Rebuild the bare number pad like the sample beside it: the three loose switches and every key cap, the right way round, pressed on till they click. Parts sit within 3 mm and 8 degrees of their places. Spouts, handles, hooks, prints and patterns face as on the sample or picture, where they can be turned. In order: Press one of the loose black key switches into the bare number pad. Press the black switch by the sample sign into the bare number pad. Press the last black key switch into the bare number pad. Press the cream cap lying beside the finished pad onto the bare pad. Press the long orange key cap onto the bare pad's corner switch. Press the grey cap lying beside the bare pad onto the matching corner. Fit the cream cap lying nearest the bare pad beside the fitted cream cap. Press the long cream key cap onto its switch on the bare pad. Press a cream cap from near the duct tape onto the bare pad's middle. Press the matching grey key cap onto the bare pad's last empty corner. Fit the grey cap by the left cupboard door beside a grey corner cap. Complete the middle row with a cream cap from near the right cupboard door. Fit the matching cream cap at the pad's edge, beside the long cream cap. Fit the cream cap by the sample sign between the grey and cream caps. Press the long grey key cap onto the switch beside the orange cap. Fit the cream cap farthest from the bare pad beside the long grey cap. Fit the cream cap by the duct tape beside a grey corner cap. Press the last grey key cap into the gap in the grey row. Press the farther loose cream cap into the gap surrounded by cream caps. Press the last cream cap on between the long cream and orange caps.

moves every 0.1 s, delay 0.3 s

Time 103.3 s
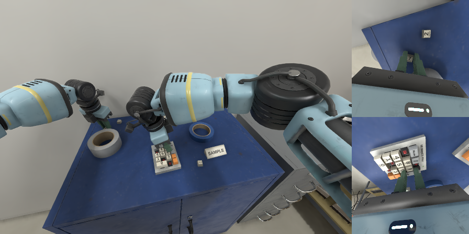C538 R493600327529595508474500597020e550530302 L418606363505598517596500473017e396543280

hold
hold
R500503500
R500506500
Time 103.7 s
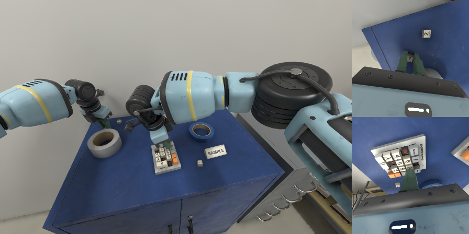C538 R493599327529595508474500596000e550530302 L418606363505598517596500473017e396543280

R500508500 L500500500
R500509500
hold
hold
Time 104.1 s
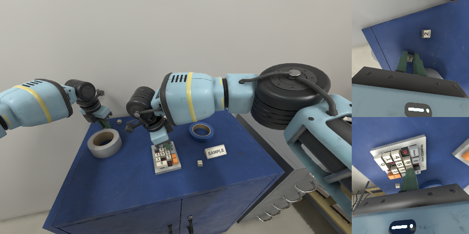C538 R493600327529595508474500596000e550531302 L418606363505598517596500473017e396543280

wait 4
L499500502
hold
hold
hold
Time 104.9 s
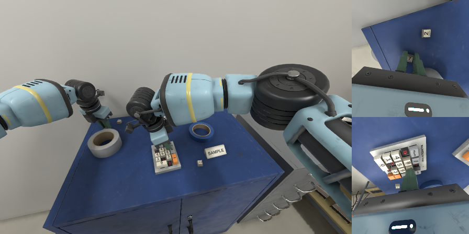C538 R493600327529595509474499596000e550531302 L418606364505598517596500473017e396543280

R500504500 L500497501
R501499502500501500525 L500492500
R506486509503505502500 L501478500
R514473519507510504500 L505466497500498500500
R526471532511516508500 L521461489500495500500e498476496
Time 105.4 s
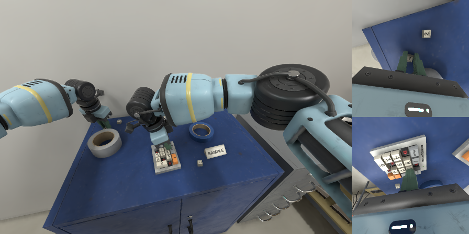C538 R493600327529595508474500596000e550531302 L418605364505598517596500473017e396543280

R535478545515522512500 L537465480500492500500e498473495
R540485552516526514500 L548475474499489500500
R541490554516528516500 L553486470499487500500
R541494555515528517500e538503497 L555493469499487500500
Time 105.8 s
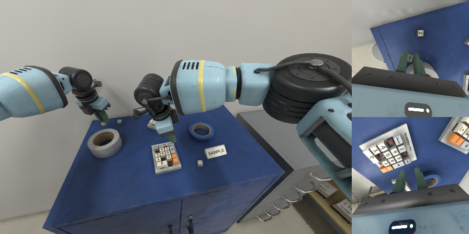C538 R501591338523596515493486599025e563525302 L424591360504598517598500478017e395533278

R541497554514526518500e535505496 L555497469500487499500
R541499554513526519500 L555502469500486499500
R541502554512526521500 L555506469500486499500e522490509
R540507554511526522500 L554512470499487500500
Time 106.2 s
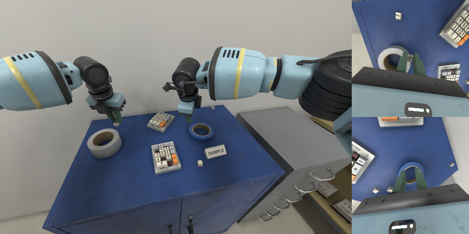C538 R521586364508594533543467584025e579526300 L449584346500599517600500499017e398527278

R540508554511525523500 L551514471500488500500
R540514554509524523500 L542519475500489499500
R538518551508522523500 L531520482500492499500
R529524541506518519500 L517517490500496500500e514503506
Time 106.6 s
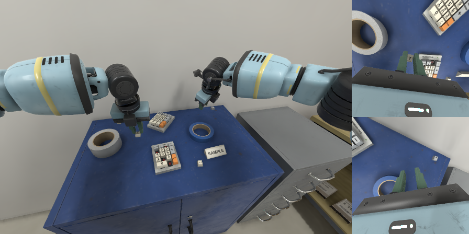C538 R536588385496589546577474558025e588534300 L470588334497598517599501516017e409525283

R521526530505513514500 L507510496500498500500
R510521517503506508500 L501504499
R503513506501502503500 L499502500
R499506501
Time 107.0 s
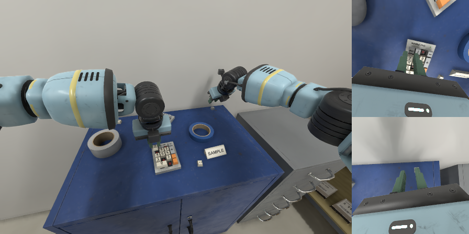C538 R551597404486581557595496530025e587546301 L482596327495598517597500526017e415527286

hold
hold
R499500500
hold
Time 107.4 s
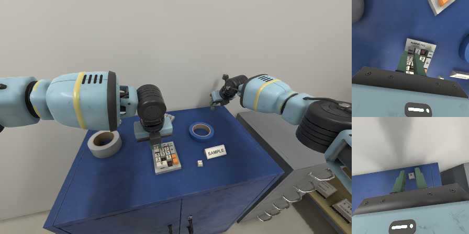C538 R554602407484579559597500526025e586549301 L482596327495598517596500526017e415527286

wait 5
L500500499
hold
hold
hold
R500506500 L501503500
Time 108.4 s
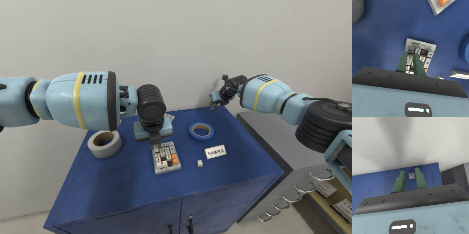C538 R553602407484579559596500526025e586549301 L482596327495598517596500526017e415527286

R499511500500499500500 L501506500499500500500
R499513500 L500507500
R500510500 L500506501
R500506500 L500504500
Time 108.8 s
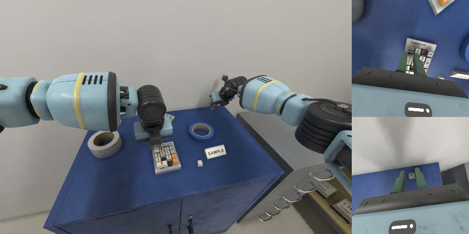C538 R553604407483579559596500527025e585550302 L482598327495599516596500526017e416528286

R500502500 L500502500
R500501500
R500501500500500500490 L500500500500500500503
hold
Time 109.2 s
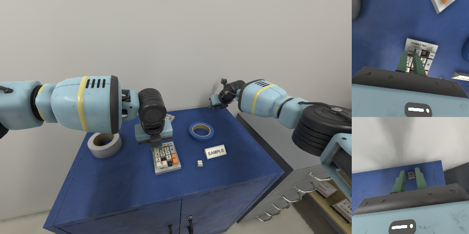C538 R553607407483579559596500527025e585552302 L482599327495599516596501526017e416529286

hold
hold
hold
L500498500
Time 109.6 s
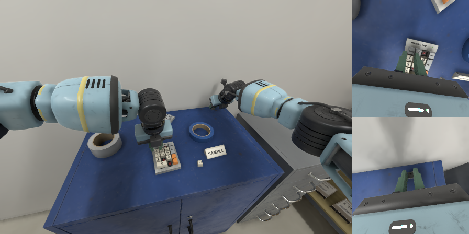C538 R553607407483579559596500527017e585552302 L482599327495599516596501526020e416529286

L500496500500500500481
hold
L500499500
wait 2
L500503499
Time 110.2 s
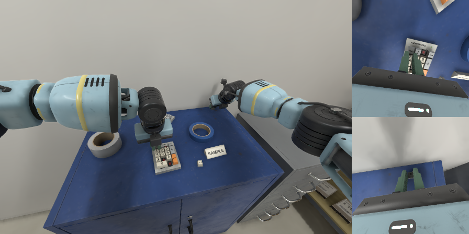C538 R553607407483579559596500527017e585552302 L482598327495599516596500526000e416528286

L500506499
L500508500
L500509500
hold
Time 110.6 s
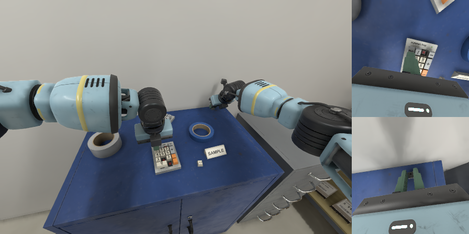C538 R553607407483579559596500527017e585552302 L482599327495599516596501527000e416529286

hold
hold
hold
R500500502
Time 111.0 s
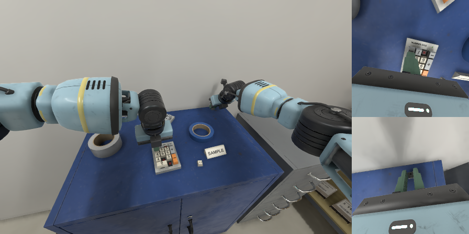C538 R553607407483579559596500527017e585552302 L482600327495598517596500527000e416529287

hold
hold
R500501501
hold
hold
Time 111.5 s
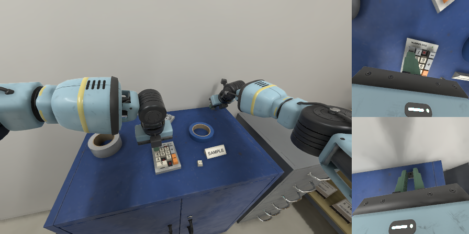C538 R553607408483579559596500527017e584552302 L482599327495598517596500527000e416529287

R500497501 L500504500
R499491499 L499499502500500500525
R494480493 L492487508501501500500
R487470484 L483474517502502500500e487487493
R476468472 L469473529504504500500e481488491
R466472461 L459480539506507500500
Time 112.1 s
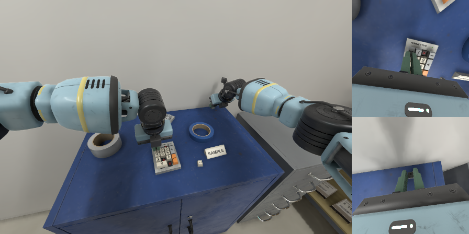C538 R552603406483579559596500527017e587549301 L480597328495598517597500526019e414528286

R461481454 L451489546506508500500
R458485452 L449494548507508500500
R457489451e504482496 L449499549507507501500e484509494
R456492449e497484499 L449503549507507502500e490511497
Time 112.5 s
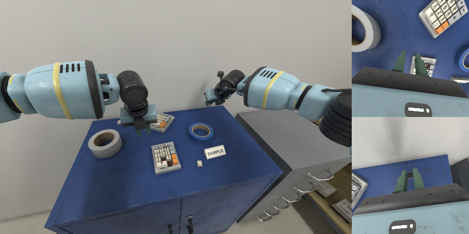C538 R539591391484579560596499527017e595539298 L464589345497597524598499517025e406528283

R456497448e492488501 L449509548508508502500e493515500
R455497449500500501500e486488504 L451513547508508501500
R455503449 L460523538506506501500
R455505450 L471526528504504501500
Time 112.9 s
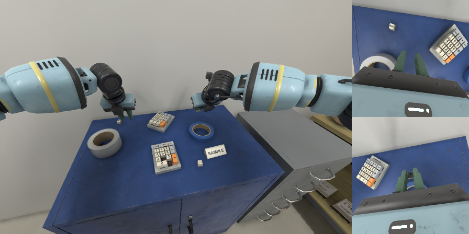C538 R520586369484579560596500527017e595531297 L442589365499594534600499506025e401532281

R456507451 L485519516503502501500
R458512451 L496513506
R465516459e466501507 L501507501
R473520469e472505506
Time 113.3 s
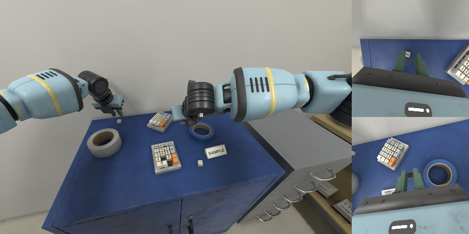C538 R499588344483578560596500527017e585528299 L428598377501592540600500499025e402540282

R484518482
R495515492
R499502500500500500500
hold
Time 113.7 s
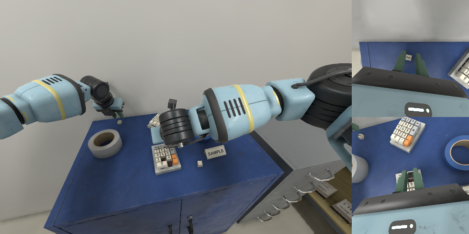C538 R489596333483579560596500527017e574531302 L428600377500592540600500499025e402542283

hold
hold
hold
hold
hold
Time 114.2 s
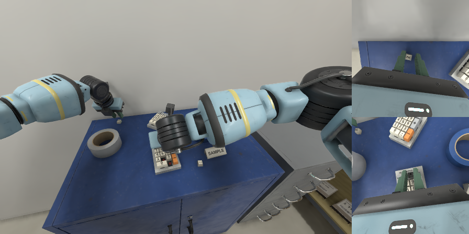C538 R489596333484579559596500527017e573532302 L428600378500591540600500499025e402541283

hold
hold
R500500499
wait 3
R500504500 L500505500
R500507500499501500500 L499510501
R500507500 L499512501
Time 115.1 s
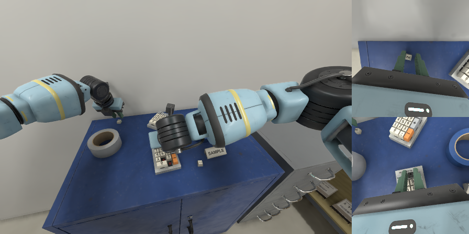C538 R489596333484579559596500527017e573532303 L428600378500591540600500499025e402541283

R500505500 L500509500
L500505500
R500502500 L500503500
R500501500
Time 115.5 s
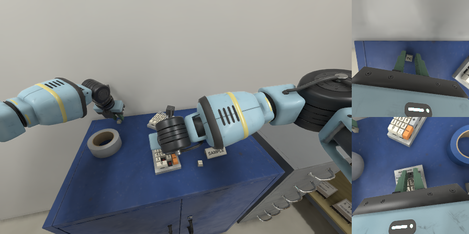C538 R489599332484579559597500526017e573533303 L428604378500591540600500499025e402544283

hold
R500500500500500500503 L500500500500500500490
hold
hold
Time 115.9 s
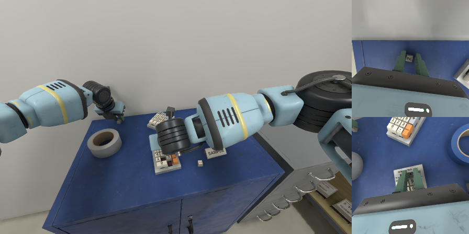C538 R489599332484579559597500526019e573534303 L428605378500591540600500499025e402544283

hold
R500499500
R500497500
R500496500
R500497500
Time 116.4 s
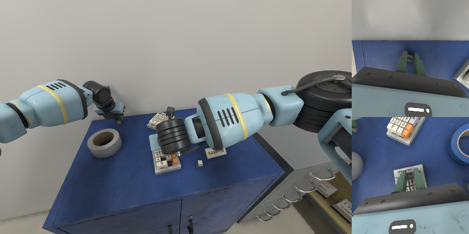C538 R489599332484579559597500526020e573534303 L428605378500591540600500499017e402544283

hold
hold
R500500500500500500480
hold
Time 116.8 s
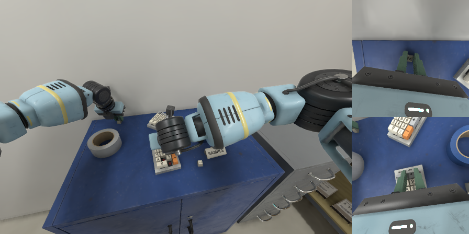C538 R489598332484579559597500526020e573533303 L428605378500591540600500499017e402544283

hold
hold
hold
R500503500
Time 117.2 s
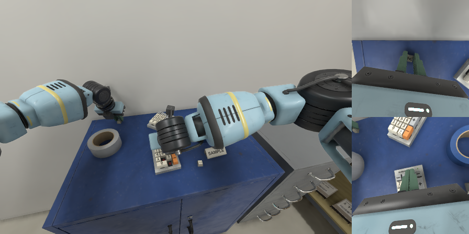C538 R489598332484579559597500526000e573533303 L428605378500591540600500499017e402544283

R500506500
R500509500
R500509500
R500509500
hold
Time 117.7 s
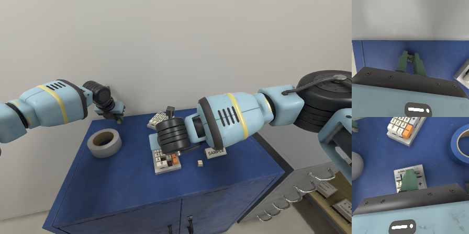C538 R489599333484579559597500526000e573534303 L428605378500591540600500499017e402544283

hold
hold
hold
hold
hold
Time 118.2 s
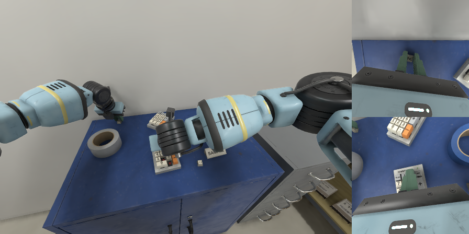C538 R489600333484578560597500526000e572534303 L428605378500591541600500499017e402544284

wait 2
R500504500 L499497501
R501500500498500499525 L501491500
R507492497492501499500e507490497 L507479494499504501500e496484496
R514485493485502499500e516484495 L516468485498510501500
R521485487478503499500e521490495 L530465472497517501500
R526492483473504498500e521498496 L542471461496523501500
R529498482470504497500e519504497 L546482455495527502500
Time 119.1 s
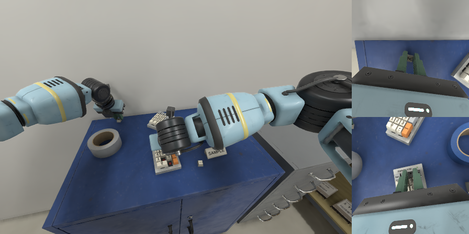C538 R492598331485583553597501525025e576531302 L430599376501592540600501495017e401538282

R529495484469504497500e516504497 L549482454496529501500
R529500483469504496500 L551491452496530500500
R529503482469504495500 L551495451498531499500
R529506482470504494500 L551500451499531498500
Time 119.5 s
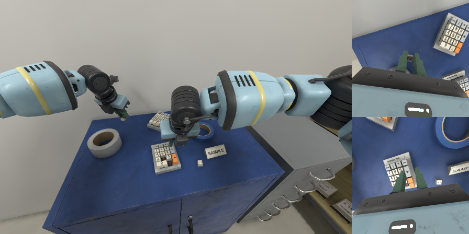C538 R504594324491599511598507516025e584532300 L450586357514594531590502456017e396532278

R528508483471505494500 L552503451500530497500e504502503
R524512486474504494500 L552508452500530496500e507503505
R520514489480503495500 L549512454501529496500
R512512493488501497500 L539518462502524496500
